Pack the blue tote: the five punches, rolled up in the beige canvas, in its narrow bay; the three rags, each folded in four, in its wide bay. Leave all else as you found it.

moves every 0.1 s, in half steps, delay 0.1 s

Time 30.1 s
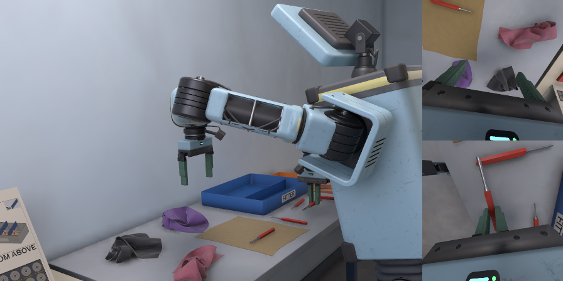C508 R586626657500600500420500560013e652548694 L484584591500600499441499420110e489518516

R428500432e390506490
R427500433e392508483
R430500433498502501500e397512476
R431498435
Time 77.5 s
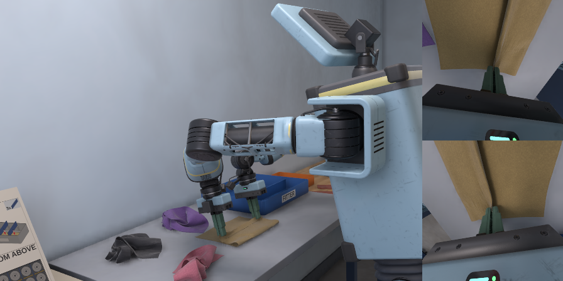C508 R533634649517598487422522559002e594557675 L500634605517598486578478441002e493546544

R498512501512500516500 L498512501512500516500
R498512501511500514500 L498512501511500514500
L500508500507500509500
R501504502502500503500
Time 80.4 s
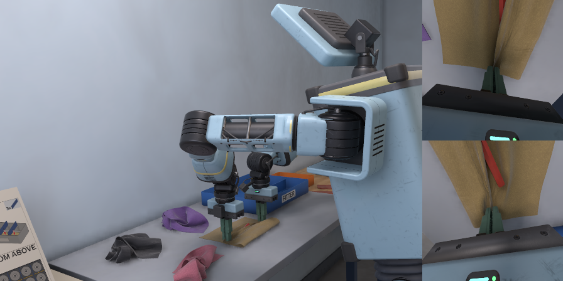C508 R538636645500600500420500560002e601555680 L504636601500600500580500440002e490540537

R504486499 L503484498
R505486496 L503484498
R506486495 L505488496
R508486497 L506488495
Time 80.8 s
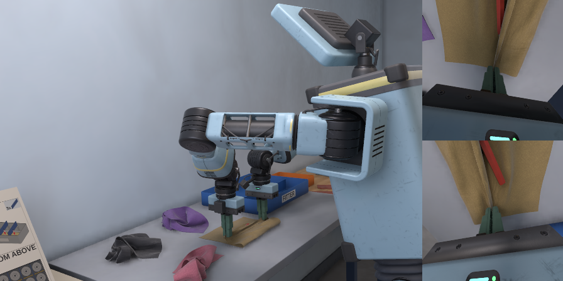C508 R538633645500600500420500560002e601554681 L505632601500600500580500440002e490538537

R508488497 L508488494
R509488495 L509488493
R513488490 L513488490e502484499
R516488488 L516488488
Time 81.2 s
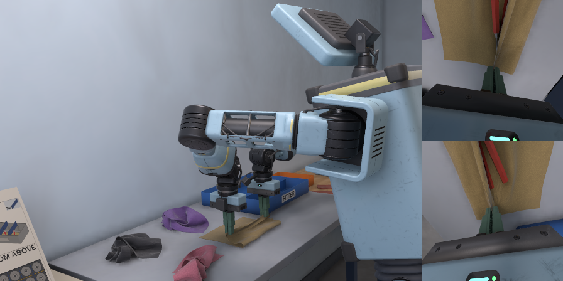C508 R540630644500600500420500560002e602552682 L507630599500600500580500440002e490536536

R520488487 L519488485
R523490484 L520490484
R525490483 L524488481
R525490483 L527490479497500500500
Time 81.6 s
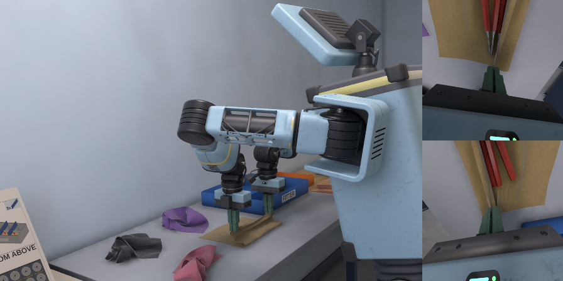C508 R544627641500600500420500560002e604551683 L511627597500600500580500440002e490533534

R527490479e504488505 L525490477
R527490479 L524490479
R517494489 L517494486500500500500
R506498498 L506498495
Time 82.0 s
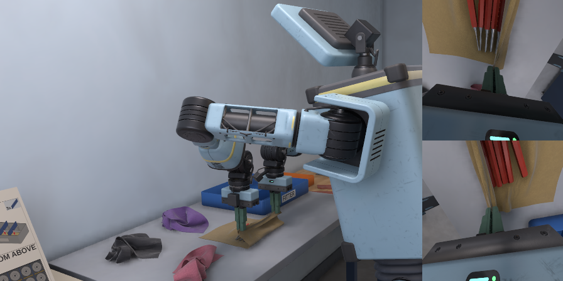C508 R550625636500600500420500560002e606549684 L516625592500600499580500440002e489531532

hold
hold
hold
R514500492 L513502490
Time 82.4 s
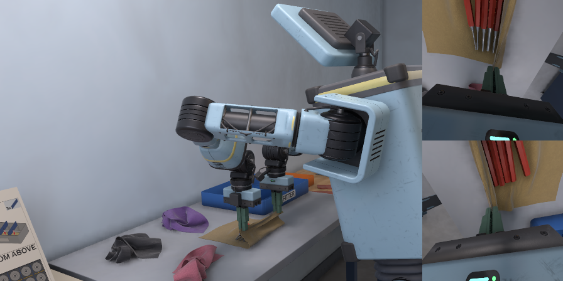C508 R550625636500600500420500560002e606549684 L517625592500600499580500440002e489531532

R526502482 L525502480
R531504478 L530504476
R530504479 L528504478e500494500
R528506481 L527506479500500500500e501496502
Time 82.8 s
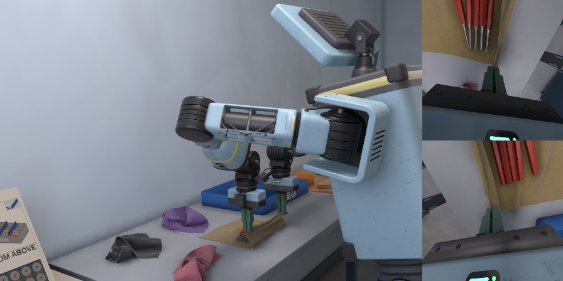C508 R555625633500600500420500560002e607549685 L521625588500600499580500440002e489531531

R528506481 L526506482
R526506482 L526508482
R525508483 L525510480
R524508481 L524510481
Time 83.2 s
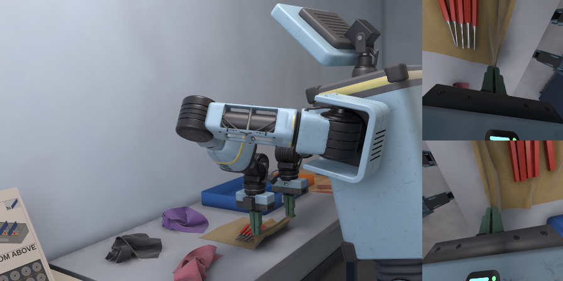C508 R561626628501600500420500560002e608550685 L527626584500600500580500440002e489531532

R522510483 L522510483
R523514484 L522512483
R523516484 L522514483
R520516484 L522516483
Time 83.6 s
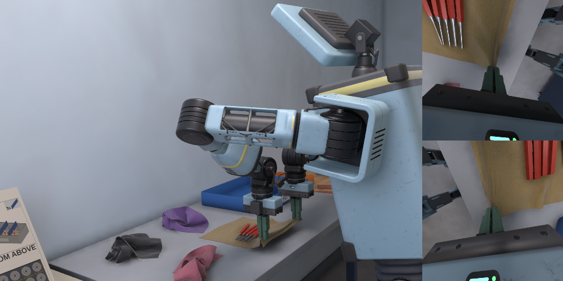C508 R566629624501600500420500560002e608553685 L532629580500600500580500440002e489533532

R519514485 L518516484500500500500e501510507
R519514488 L516516485e502508506
R517514489 L516514488e501510504
R515512490 L514512489e501510504
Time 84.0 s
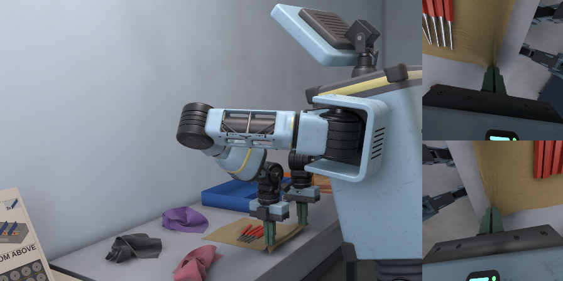C508 R570632621501600500420500560002e608556684 L537632577500600500580500440002e489536534

R514514492500502500500 L513514490
R509510493 L509510493
R509510495 L509508493
R509510495 L508508494
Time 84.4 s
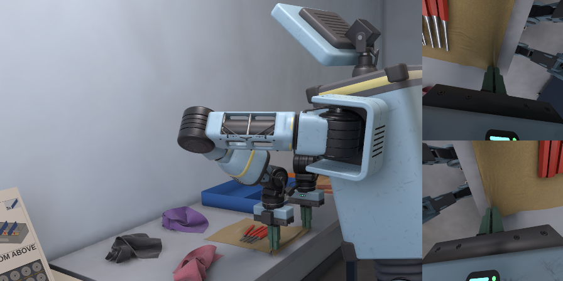C508 R572635619500600500421500561002e608558684 L539635575500600500580500440002e490538535

R508508497 L505508493
L502506496
R502502499
L500500500500500500500
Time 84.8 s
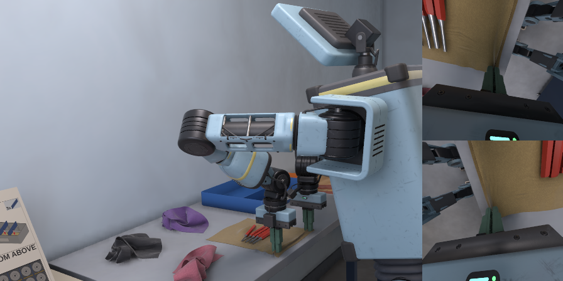C508 R574636618500600500421500561002e608559683 L540636574500600500580500440002e490540535

hold
R501500502500500500510 L499500498500500500510
R501500502500500500508 L499500498500500500508
hold
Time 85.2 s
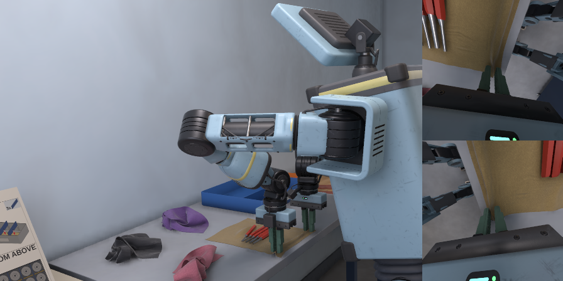C508 R574637618500600500421500561012e608559683 L540637574500600500580500440012e490540535

hold
hold
hold
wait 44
R500500500500500500509 L500500500500500500510
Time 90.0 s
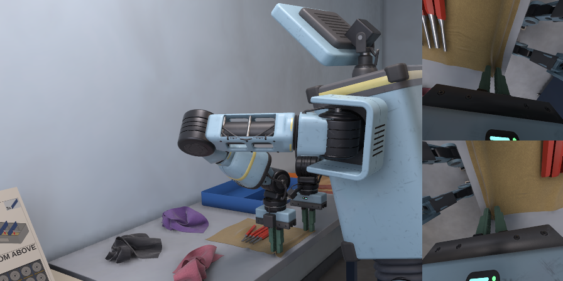C508 R574637618500600500421500561010e608559683 L540637574500600500580500440010e490540535

hold
hold
hold
R500498500500500500503
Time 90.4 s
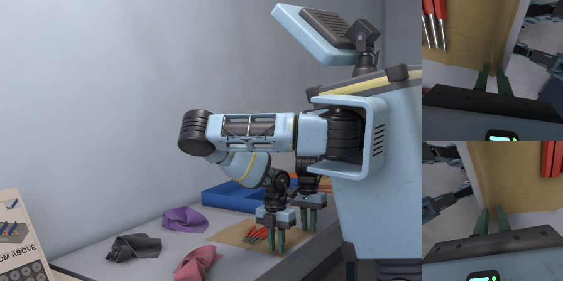C508 R574637618500600500421500561019e608559683 L540637574500600500580500440020e490540535

R498492501 L500494500
R498484501500498500500e494484502 L500484500500500500504
R498476501 L498474501
R498470501 L498470501
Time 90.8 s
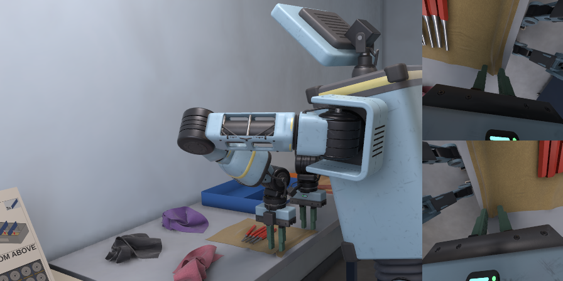C508 R574634619500600500420500560022e608558684 L540634574500600500580500440024e489539534

R498478501 L498478501
R500494500500500500503
hold
hold
hold
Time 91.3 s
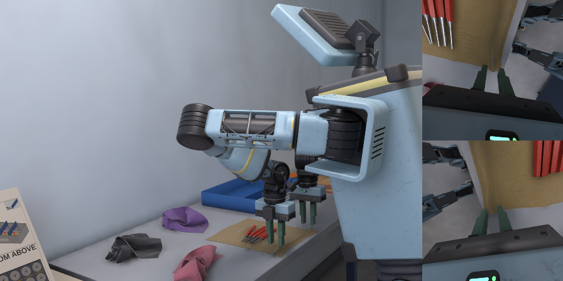C508 R574631619500600500420500560022e607555684 L540631574500600500580500440024e489536533

hold
hold
hold
R478498517 L483502511500500500495e502492499
R458496533 L466504522500500500490e500490497
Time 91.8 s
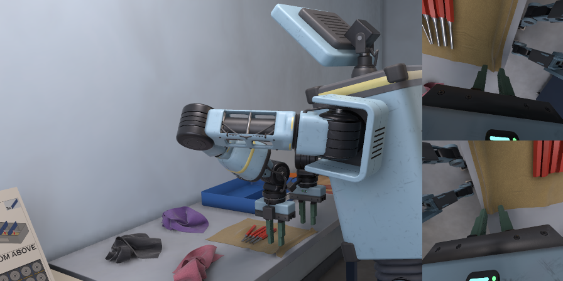C508 R573631619500600500420500560025e607555684 L540631575500600500580500440024e489536533

R447496539 L458504528e499492496
R450498540 L461506525499500498496
R447494539 L460504527
R449496538 L459504525500500500497
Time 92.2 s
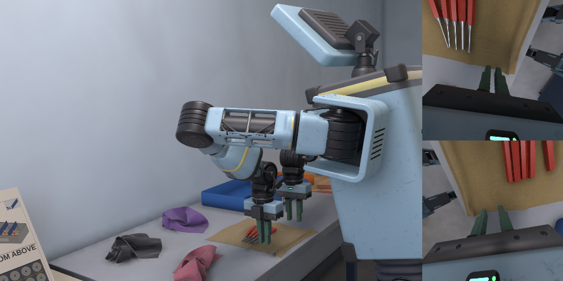C508 R562630628500600500420500560025e608553685 L531632580501600500580499440010e489534533

R451496538 L460506524
R450496540 L461506525500500500495
R449496538 L461504525
R453496534 L463502524
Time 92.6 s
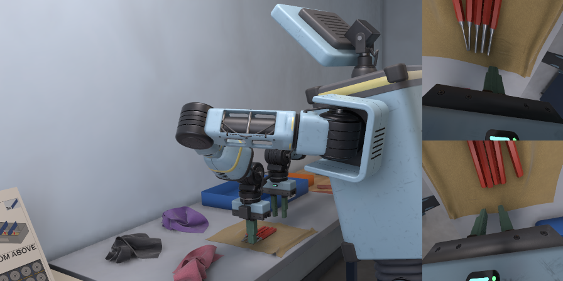C508 R551629636500600500420500560025e607551684 L522633586501600499580499440000e489535532

R470498524 L477502516e502496506
hold
hold
L500500500
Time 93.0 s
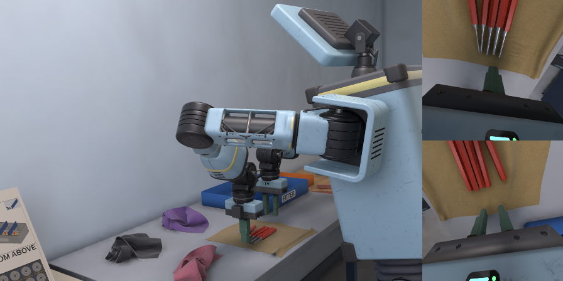C508 R546628640500600500420500560025e605551684 L518633588501600499580499440000e489535533

R501500502 L500502500
R498498507 L500508503
R497496512 L502514506501500502500
R497494515 L503516508
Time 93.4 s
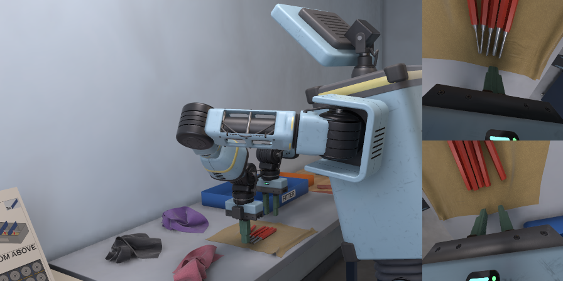C508 R546628641500600500420500560025e605551684 L518634589501600500580499440000e489535533

R497494515 L503514508
R496496514e500490500 L502512506
R496498511 L503508508
R495500507 L503504508
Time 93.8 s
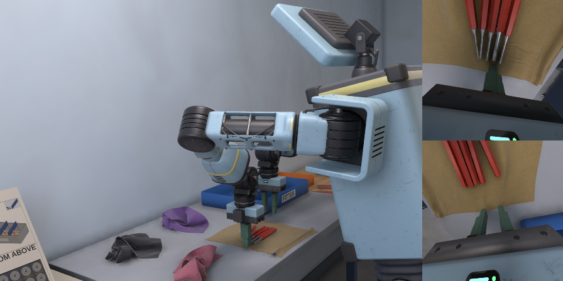C508 R545627644500600500420500560025e606550684 L519637590500600500580500440000e490538535

R495502507 L505502509
R495500507 L505500509
R496500508 L506498508
R495500507 L506500508
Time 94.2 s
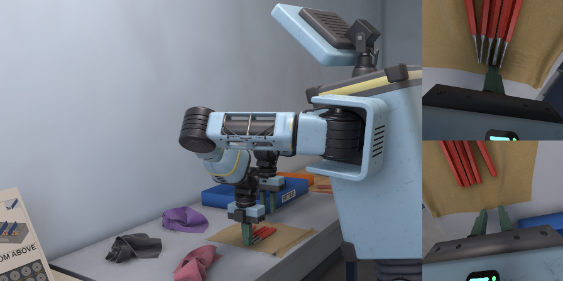C508 R544627646500600500420500560025e606549684 L520638592500600500580500440000e490538537

R495500507 L506500508
R495500507 L507500509
R497500505 L507500509
R495500504 L507500509
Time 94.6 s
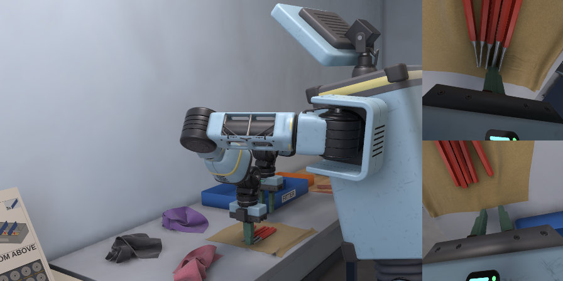C508 R543627647500600500420500560025e606549684 L522637594500600500580500440000e491539539

R495500504 L507500509
R495500504 L507500509
R498500504 L509500511
R498500504 L509500511
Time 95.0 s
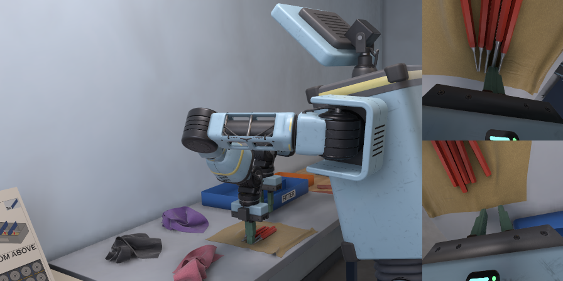C508 R542627648500600500420500560025e606549684 L523638596500600500580500440000e492539541

R498500504 L510500510
hold
L502500503
hold
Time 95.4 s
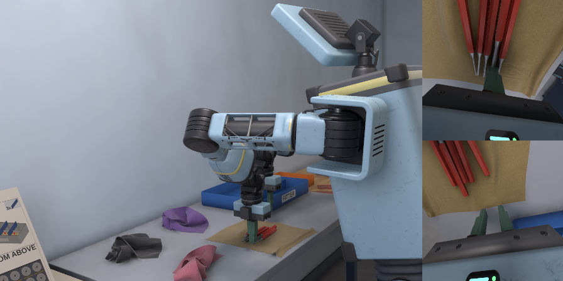C508 R541627649500600500420500560025e606549684 L525638598500600500580500440000e493540543

hold
R497500500501500502497 L495492494
R495500497503500500496 L490482487
R495500494 L486478483
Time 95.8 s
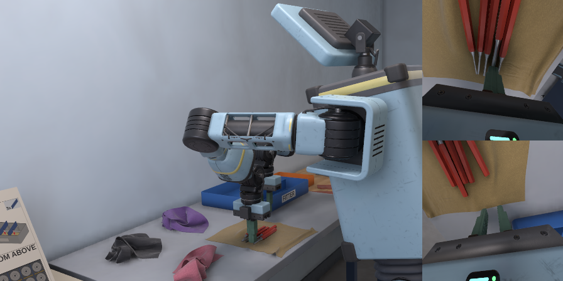C508 R541627648499600501420499560021e606549684 L524636597500600500580500440000e492539543

R494500492 L482480481500500500510
R493502491499496498500 L475480484500500500507
R489502486500492500500 L465476484500500500508
R485504481500488500500 L455474485
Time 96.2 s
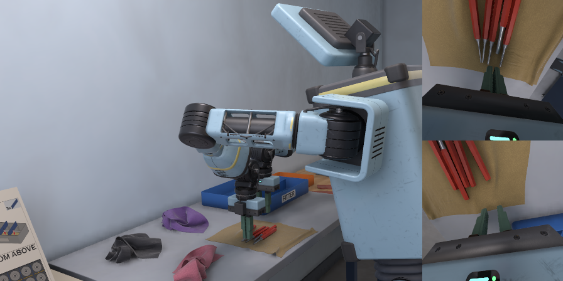C508 R540627647500600501419500559021e603550683 L520632593500600500580500440004e490536537

R481504476500488500500 L443472486500500500507e492476463
R479506473500490500500 L436472490
R476506470498490501500 L433470492500500500504
R476506470498488501500 L431470493
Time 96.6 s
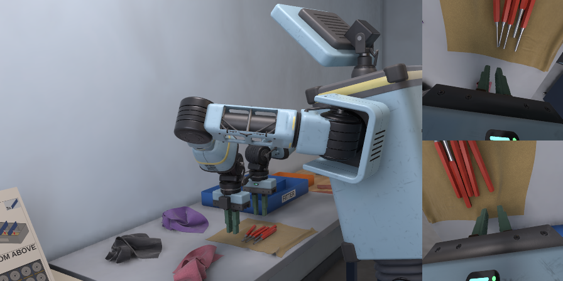C508 R535628641500600501414500552021e598551680 L507625591500600500580500440018e488531529

R478510472500488500500 L432474495501500502504
R482512474500488500500 L439478497
R484510480500490500500 L449482497498500501505
R488510484500490500500 L463486498
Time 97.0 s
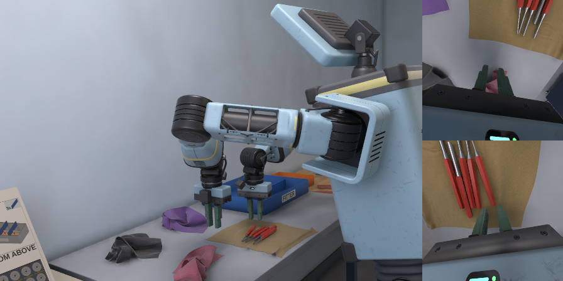C508 R531630635500600500410500544021e593553675 L493620590500600501580501440026e487530522

R491512489500490500500 L477490500
R496512495 L488496501
R499512498500498500500 L496498501
R500514500 L500500500
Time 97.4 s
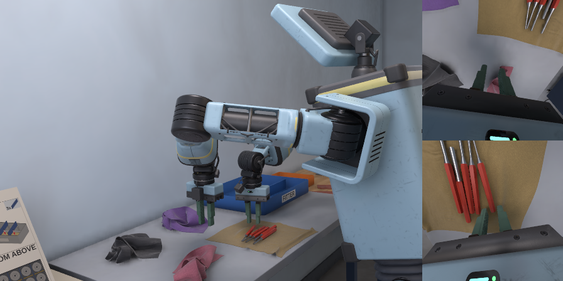C508 R529633633500600501408500539021e590554673 L489618589500600500580500440026e487529521

R500516500
R500518500
R500518500
hold
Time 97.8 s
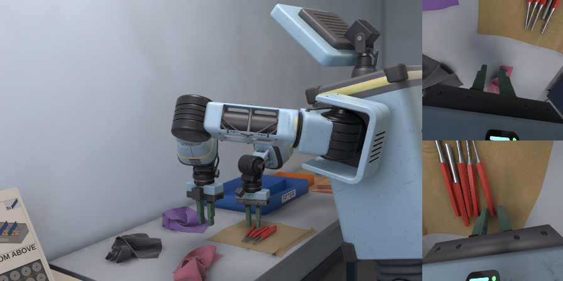C508 R529637633500600500408500538021e590556672 L489618589500600500580500440026e487529521

hold
R500500500
hold
R500502500500500500479
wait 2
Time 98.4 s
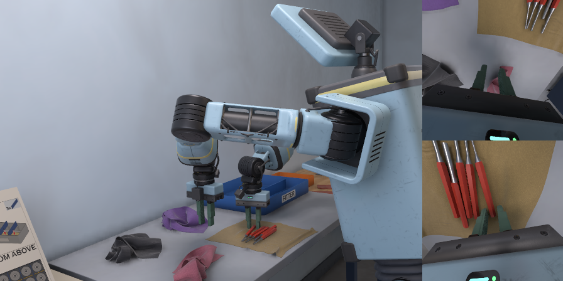C508 R529637633500600501408500538021e590557672 L489618589500600500580500440026e487529521

hold
hold
hold
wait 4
R501494502
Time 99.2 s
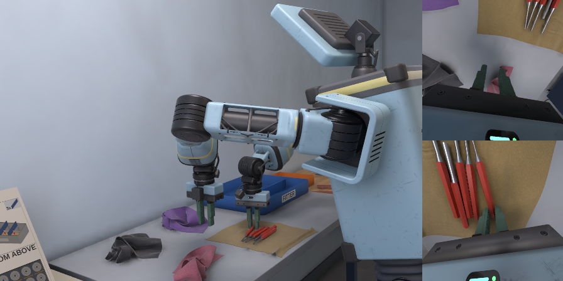C508 R529637633500600501408500538013e590557672 L489618589500600500580500440026e487529521

R502490503
R502490506
R504494505498500501500
R507496505500506503500
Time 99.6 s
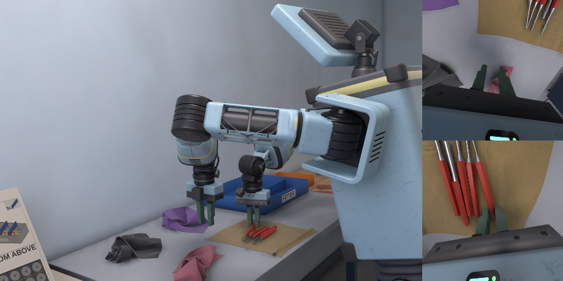C508 R530636634500600501408500538013e591556673 L489618589500600500580500440026e487529521

R511498507502512506500
R516498510502514506500
R519500511502514506500e517490515
R520500510504514505500
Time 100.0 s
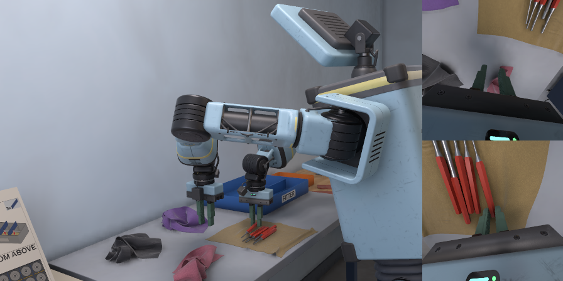C508 R532636636497600502411496545013e594556675 L489618589500600500580500440026e487529521

R521500507504516505500
R517502505504516505500
R512502503502514506500
R508502501
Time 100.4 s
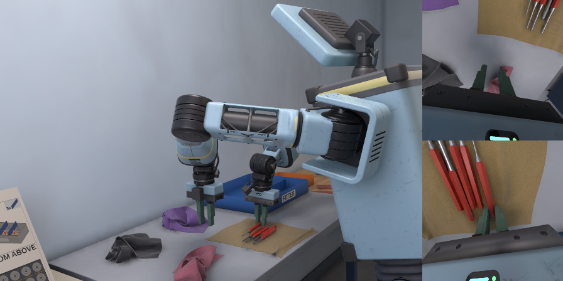C508 R536636637493600505417492555013e597554678 L489618589500600500580500440026e487529521

R504504499
R503504498500500500500
R502504499
R502502499
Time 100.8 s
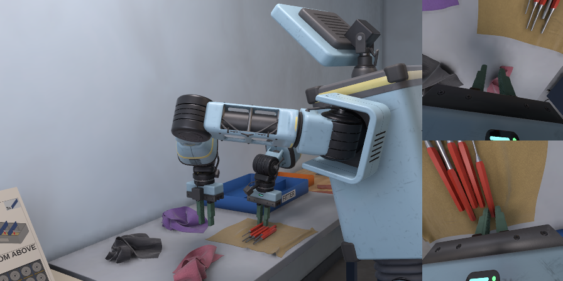C508 R537637637492599506419490557013e598555679 L489618589500600500580500440026e487529521

hold
hold
hold
R500500500500500500508
hold
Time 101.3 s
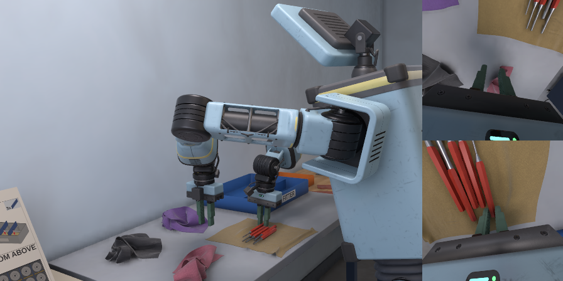C508 R537637637492600506419490557013e598555679 L489618589500600500580500440026e487529521

R500500500500500500510
R500500500500500500508
hold
hold
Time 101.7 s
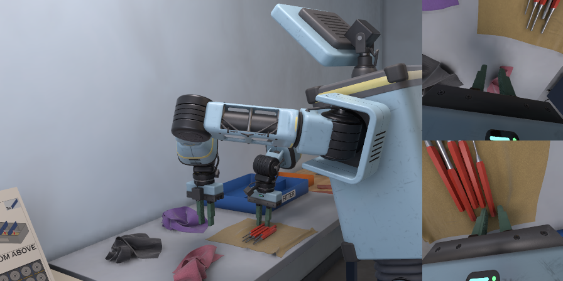C508 R537637637492599506419490557021e598555679 L489618589500600500580500440026e487529521

hold
hold
R500488500
R498476501500502500500
R498476501
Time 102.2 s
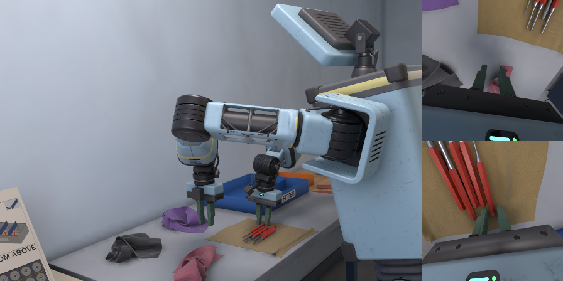C508 R537635637492599506419490557021e598555679 L489618589500600500580500440026e487529521

R503484500
R511490494498500497500
R519496488495498494503
R529500482495498494500
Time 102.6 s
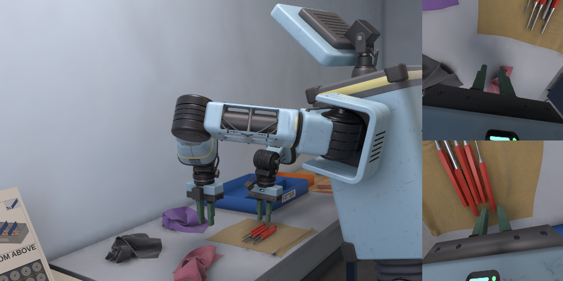C508 R539632636494600505419492558021e599553679 L489618589500600500580500440026e487529521

R535500477497498492500
R533500477497498492500
R525500483495498494500
R514504492496500495500
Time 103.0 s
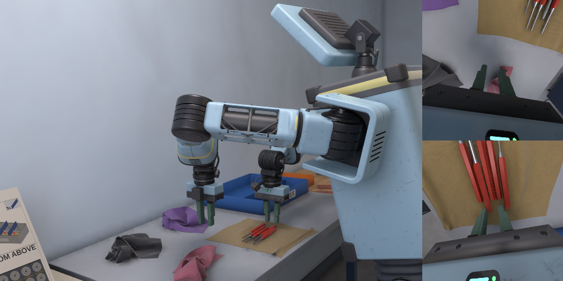C508 R546632632499600502418498557024e600553680 L489618589500600500580500440026e487529521

R503506498
R499512498
R499516498
R500520500
